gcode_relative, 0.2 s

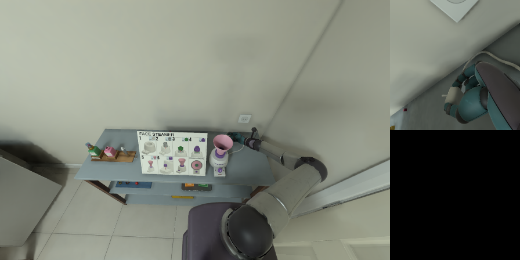R 660 -96 77, 18 97 -18, 86 -25 -45, 19, tips 15 24 124, 16 72 125, 6 45 62, -10 42 56, -22 41 51. Base. Head 0 49. Camera 21 151 874, 66 0 -75, 0 -100 0

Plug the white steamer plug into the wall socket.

G91 G1 X2.7 Y-1.8 Z13.3 A5.9 B8.0 C-6.2 S4.1
